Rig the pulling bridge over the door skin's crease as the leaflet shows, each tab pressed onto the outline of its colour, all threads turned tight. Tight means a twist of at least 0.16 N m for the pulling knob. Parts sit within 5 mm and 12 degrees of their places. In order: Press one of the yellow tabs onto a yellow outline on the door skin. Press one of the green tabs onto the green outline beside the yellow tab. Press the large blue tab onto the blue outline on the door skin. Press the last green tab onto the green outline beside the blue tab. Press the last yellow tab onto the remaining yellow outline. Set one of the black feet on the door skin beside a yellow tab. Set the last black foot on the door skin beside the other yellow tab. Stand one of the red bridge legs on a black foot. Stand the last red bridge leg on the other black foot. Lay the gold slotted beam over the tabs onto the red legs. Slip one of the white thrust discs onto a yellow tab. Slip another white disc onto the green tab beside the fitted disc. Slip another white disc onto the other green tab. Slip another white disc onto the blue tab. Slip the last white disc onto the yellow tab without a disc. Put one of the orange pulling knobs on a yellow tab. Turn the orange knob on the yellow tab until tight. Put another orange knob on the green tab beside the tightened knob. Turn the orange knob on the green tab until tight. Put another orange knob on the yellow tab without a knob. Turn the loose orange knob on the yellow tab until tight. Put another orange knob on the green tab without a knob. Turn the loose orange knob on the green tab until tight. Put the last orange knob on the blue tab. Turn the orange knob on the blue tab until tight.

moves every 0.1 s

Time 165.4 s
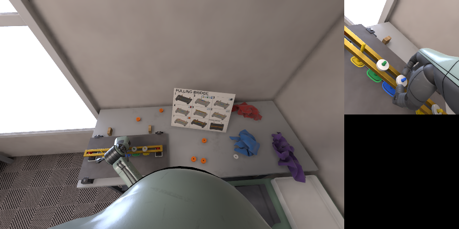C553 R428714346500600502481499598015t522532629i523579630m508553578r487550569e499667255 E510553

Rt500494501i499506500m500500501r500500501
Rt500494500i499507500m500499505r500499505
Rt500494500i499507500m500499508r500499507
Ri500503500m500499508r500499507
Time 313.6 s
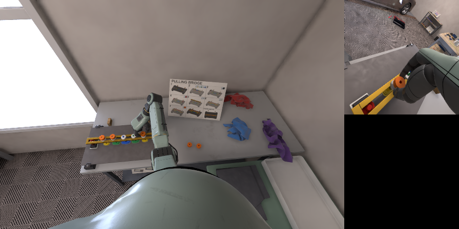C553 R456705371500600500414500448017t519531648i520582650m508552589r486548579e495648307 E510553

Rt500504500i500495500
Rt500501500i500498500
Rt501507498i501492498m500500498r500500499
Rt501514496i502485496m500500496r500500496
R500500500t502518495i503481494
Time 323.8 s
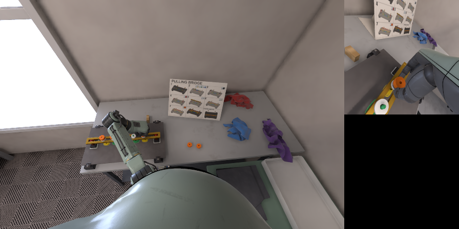C553 R456705371500600501596499527017t518531648i521581650m508554576r486552568e477655288 E510553

hold
Rt501496500i499504500
hold
Rm500500501r500499501
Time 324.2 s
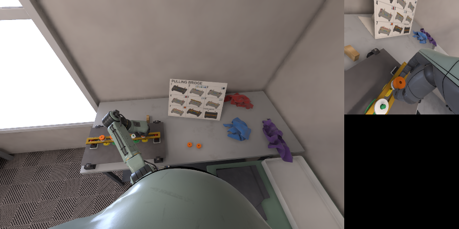C553 R456705371500600500596500527022t519528648i520584650m508554576r486552568e477655289 E510553

R500500499500498500500m500499506r500498506
R500500499500489500500m500500507r500497508
R500500500500479500500m500500507r500498508
R501500500500469500500m500500504r500499506
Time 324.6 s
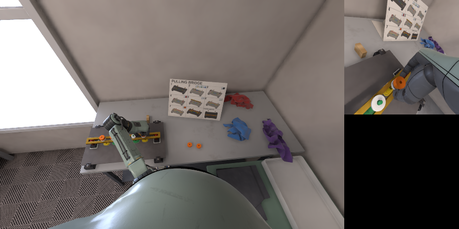C553 R456705371501600499587500549023t519527648i520585650m508553583r487548576e480657284 E510553

R501500500500461501500r500500504
R501500500501460501500m499500503
R501500500501462501500t501500500
R500500500501463500500m500500503
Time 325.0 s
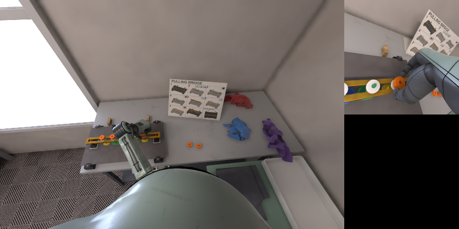C553 R456705371501600499544501590023t519527648i520585650m508553586r486548579e490663272 E510553

R500500500501465500500m500500502
R500500500500468501500m500500502
R500500500500469501500m500500502
R501500500500469501500
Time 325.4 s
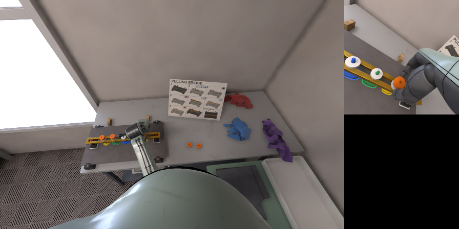C553 R456705371501600499501501600023t520527648i520585650m508553588r486548579e497666266 E510553

R501500501500470501500
R500500501500470501500
R500500500500470501500
R500500500500470501500
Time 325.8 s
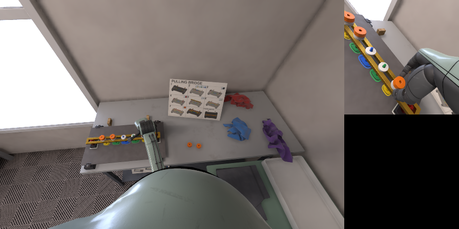C553 R456705371501600500450501587023t520527648i520585650m508553589r486548579e500666266 E510553

R500500501500470501500
R500500501499469501500
R500500501499468501500
R500500501499466501500
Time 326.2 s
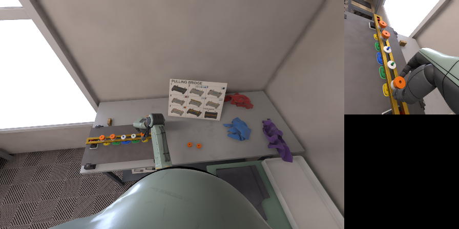C553 R456706371501600501415500553023t520527648i520585650m508553589r486548579e500664275 E510553

R500500500499465500500
R500499500499463500500
R500499500499460500500
R500499500499463500500i500498499
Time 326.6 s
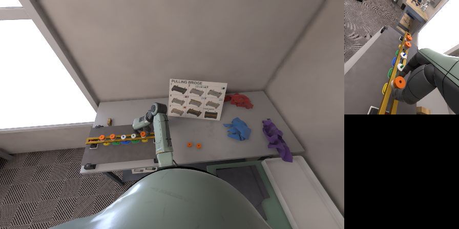C553 R456705372500600501400500497023t520527648i520585650m508553589r486548579e499658290 E510553

R500499500498472500500t500504500i501494499m500500499
R500499500498482500500t500500501i500498500m500500501
R500499500499492500500t500503500i500497500
Rt500504500i500497500m500500501
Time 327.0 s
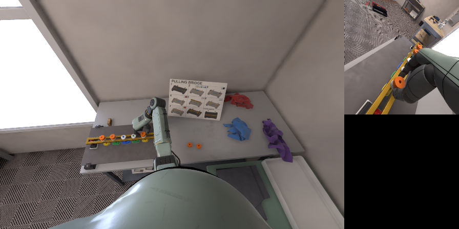C553 R456705372500600500403500474019t520529649i520582650m508553590r486548579e498653299 E510553

Rt500506500i500495500
Ri500501500
Rt500503499i500496499
Rt501511497i502488497m500500497r500500498
Rt501519494i503479494m500499496r500500496
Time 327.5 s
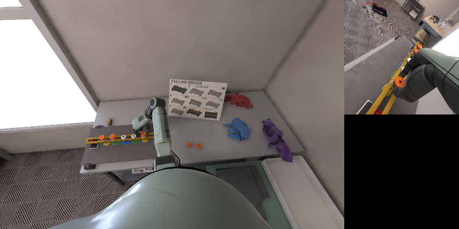C553 R456705371500600500403500475014t520533649i520580650m508553589r486548579e498653300 E510553

R500500500500504500500t502521493i504478493
R500500500500514500500t502522493i504478493m500500496r500500497
R500500500500526500500m500500496r500500497
R501500499501535500500m500500496r500500497
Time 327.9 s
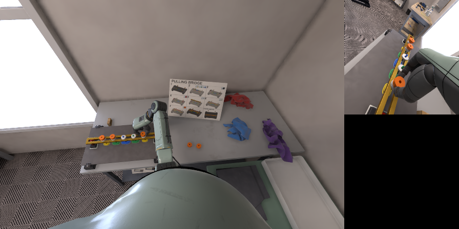C553 R456705371500600499400500503013t519534648i522579650m508552583r487549574e499657294 E510553

R501500499501539500500t503522494m500500496r500501497
R500500499500539500500m500500496r500501497
R500500500500537500500
R500501500501535499500t504522494m500500497r500501497
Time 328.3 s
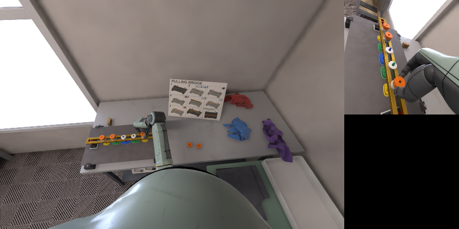C553 R456705372500600499419501558013t519534648i522579650m508552579r486550570e500663277 E510553

R500501499501533499500
R500500499501531500500m500501498r500501498
R500500500501530499500
R499501500501530499500
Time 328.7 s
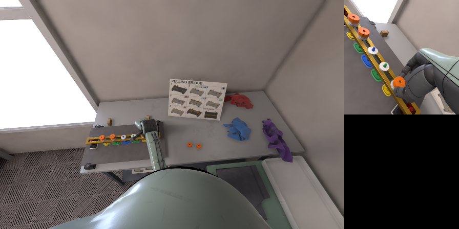C553 R457705371500600499455501589013t519534648i522579650m508553577r486551568e500666267 E510553

R499501499501530499500t504522493m500501499r500501499
R500500499500529499500
R499501500500529499500
R499501500500530499500
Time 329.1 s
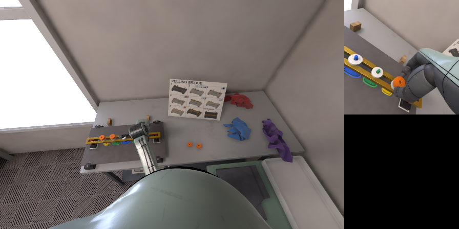C553 R456706371500600500499500600014t519534648i522579650m508554576r486552567e498666265 E510553

R499500500500531499500
R499500500500529499500
R499500500500526499500
R499500500500525499500t505522494
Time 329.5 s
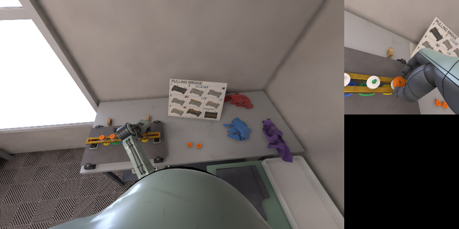C553 R456706371500600500541500591014t518534648i522579650m508554576r486552567e493665269 E510553

R499500500500525499500
R500500500499525500500
R500500500499525500500
R499500500499525499500t509522493
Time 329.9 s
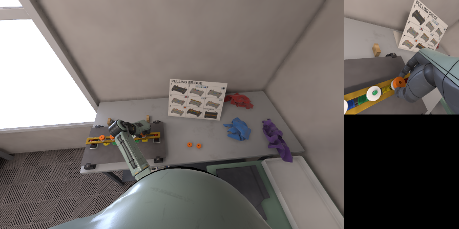C553 R456706371499600500572500569014t516534648i522579650m508554576r486552567e487662275 E510553

R499500500499525499500
R500500499499518499500
Rt512523494i501479494
hold
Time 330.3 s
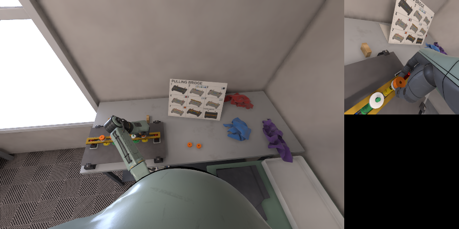C553 R456706371500600500584500554014t515534648i522579650m508554576r486552567e482659281 E510553

R500500499500501500500
Rt514523493
hold
R501500499499505500500
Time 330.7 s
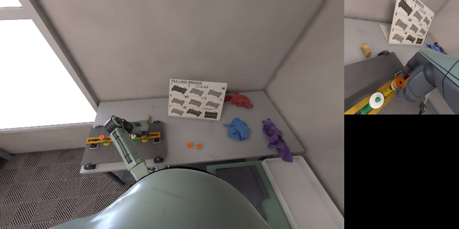C553 R456706371500600500585500553014t515534648i522579650m508554576r486552567e482659281 E510553

R501500500500511500500t515523493
R500500500500510500500
R499499502500505500500
hold
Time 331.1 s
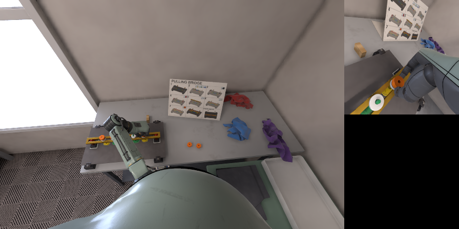C553 R457706371501600500590500544013t517534648i520578650m508554576r486552567e480658284 E510553

hold
Rt509515496i501487496
Rt502504499i500497499
Rt500499500i500501500
hold
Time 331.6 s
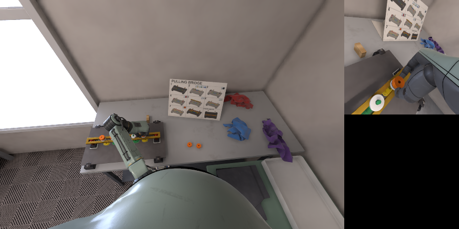C553 R456706371501600500590500544016t515532648i520580650m508554576r486552567e480658284 E510553

Rt502499500
Ri500501500
Rt502497500i500503500
R500500501t502495500i499506500m500499505r500498504
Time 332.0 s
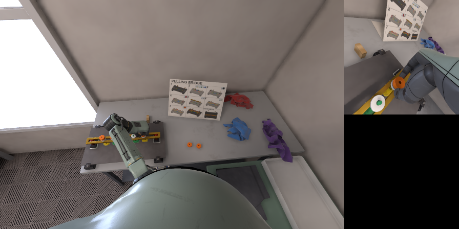C553 R456705371500600500590500543019t517530648i520582650m508554576r486552567e480657284 E510553

Rt503494500m500499507r500499506
Rt502497500i500502500m500500507r500499508
Rt501500500m500500507r500499507
Rm500500503r500499506
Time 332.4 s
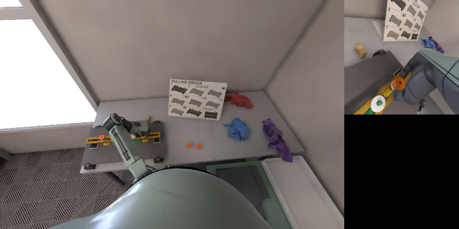C553 R456705371500600500590500543024t519526648i520586650m508553585r487549577e480657284 E510553

Rm500500503r500499504
R500499500m499500503r500499502
R500496500
R500488500
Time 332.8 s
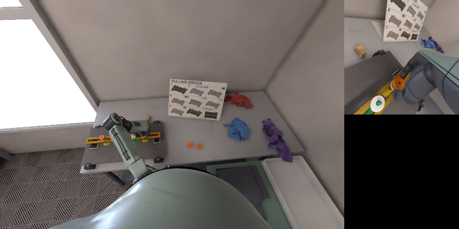C553 R456704371501600500590500544024t519526648i520586650m508553588r487548579e480657284 E510553

R501478500t500497500i499503500m500500502
R506471499t500496500i499504500
R514471499500499500500
R529482498
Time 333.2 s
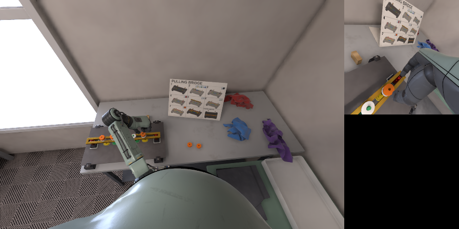C553 R461692371500600500590500544029t519523648i519589650m508553590r487548579e481658285 E510553

R543495496499498500500
R554506495500497500500
R560512494500497500500
R562516494500497499500
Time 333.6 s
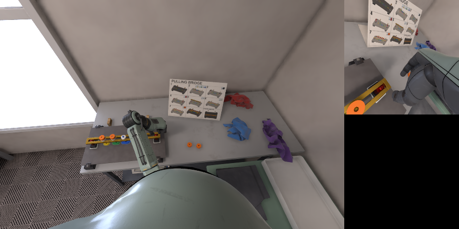C553 R485695368499600499588501548029t519523648i519590650m508553590r487548579e492663276 E510553

R561518494500497499500
R559520494500497499500
R559521494501498499500
R560522494501498499500
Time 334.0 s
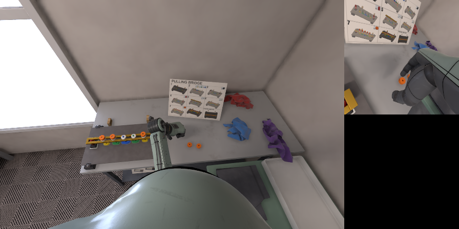C553 R512704366500600499585501552029t519523648i519590650m508553590r487548579e502666265 E510553

R560521494501497499500
R560522494501497499500
R558522494501498499500
R553520494501498499500
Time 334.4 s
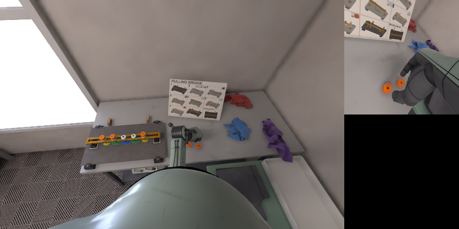C553 R538714363499600499583501556029t519523648i519590650m508553590r487548579e506667258 E510553

R545517495501498499500
R532513497
R520508498500499499500
R509504499
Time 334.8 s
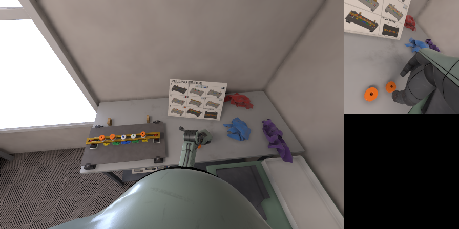C553 R551718361499600499582501558029t519523648i519590650m508553590r487548579e508667257 E510553

hold
hold
hold
R500509501
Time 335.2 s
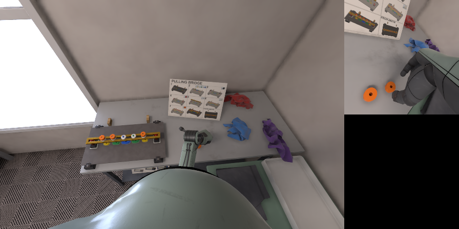C553 R551719362500600500582500558029t519523648i519590650m508553590r487548579e508667257 E510553

R499519502501500500500t500502501i500497500
R499524502t500505501i500494500
R500526501t500505500
R500521500t500506500i500494500
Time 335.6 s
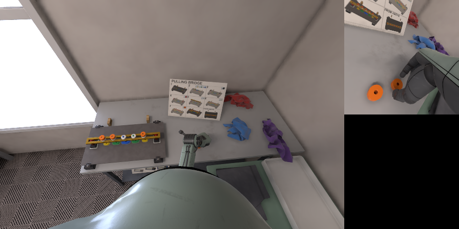C553 R551729362500600500582500558023t519526649i520585650m508553590r487548579e508667258 E510553

R500514500t500506500i501494500
R500507500i501494500
Rt500505500i501494500
Rt500503499i500496499
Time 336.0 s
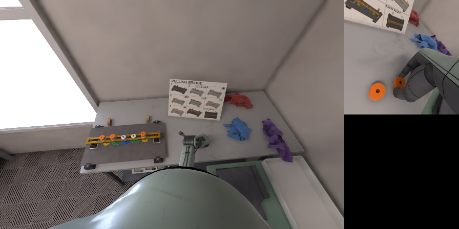C553 R551732362500600500582500558016t519531649i521580651m508553590r487548579e508667258 E510553

Rt501510497i501490497m500500497r500500498
Rt501517495i502483495m500499496r500500496
Rt502520494i503482494
R500500500i503482495m500500496r500500496
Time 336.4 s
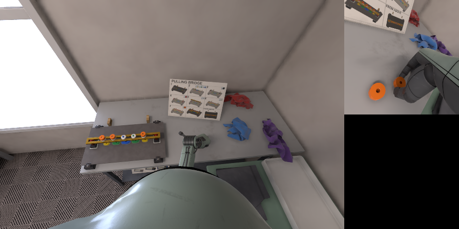C553 R551732362500600500582500558013t519533648i521579650m508552586r487548576e508667258 E510553

Rm500500496r500500497
R500499500m500500496r500500497
R500494500m500500496r500501497
R500486500
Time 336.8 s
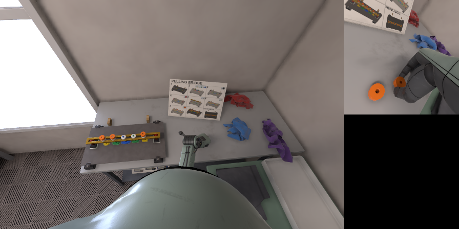C553 R551731362500600500582500558013t519533648i521579650m508552582r487549572e508667258 E510553

R499476500500499500500m500500496r500501497
R495468500500497500500
R485466501500489500500m500501497r500501497
R474466502500480499500
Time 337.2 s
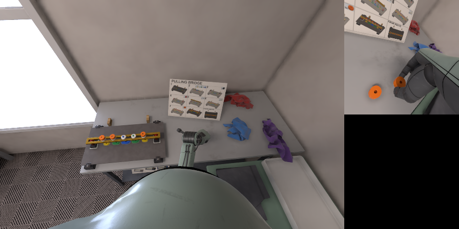C553 R546717362501600501574499567013t519533648i521579650m508553577r487550569e507667255 E510553

R466470502500473499500
R461476502499470500500i502481494m500501499r500502499
R459480503499468501500
R459482503500468501500
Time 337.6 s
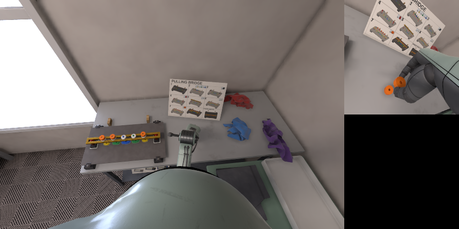C553 R529706364502600501536499593014t519533648i520579650m508554576r486552567e506667251 E510553

R459484503500468501500
R459485503500468501500
R459486503500468501500
R459486503500468501500
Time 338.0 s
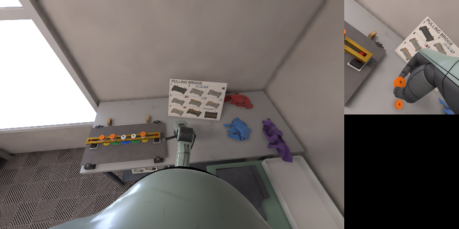C553 R511699365502600501488499599014t519533648i520579650m508554576r486552567e506667253 E510553

R459487504500468501500
R459488504500468501500t503518496
R459489503500468501500
R459488503499468502500
